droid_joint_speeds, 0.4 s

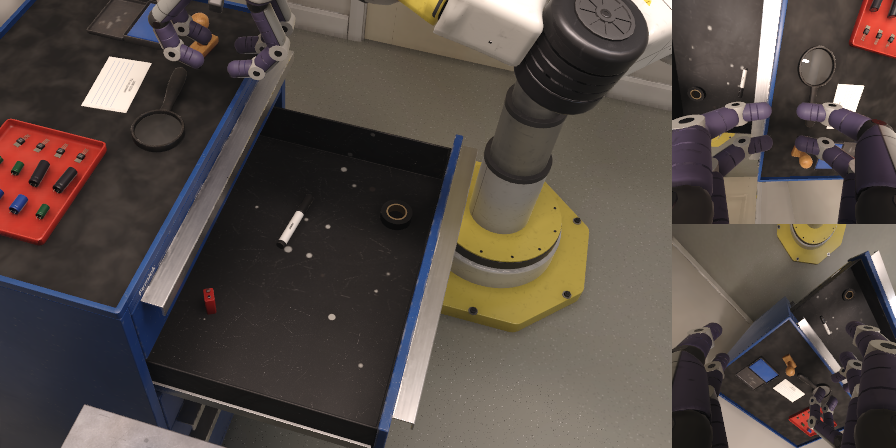R joints 131 38 -112 110 -59 85 153, 581 -227 1083, 0 1 -100, -3 100 1, 202, tips 29 -117 235, 29 116 235, -29 116 235, -29 -116 235. L joints 92 6 -76 74 -97 96 26, 783 -67 981, 13 -10 -99, 75 -64 16, 36, tips 29 30 211, 29 -31 210, -29 -31 211, -29 31 211. Torso joints 557. Camera 1182 769 1740, -38 -49 -79, -82 57 5

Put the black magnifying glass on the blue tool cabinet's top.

[0.00, 0.00, 0.00, 0.00, 0.00, 0.00, 0.00, 0.00, 0.000, 0.000, 0.000, 0.000, 0.000, 0.000, 0.000, 0.000, 0.000, 0.000, 0.000, 0.000, -0.02, 0.36, 0.07, 0.61, 0.10, 0.10, 0.25, 0.82, 0.000, 0.000, 0.000, 0.000, 0.000, 0.000, 0.000, 0.000, 0.000, 0.000, 0.000, 0.000, 0.000]
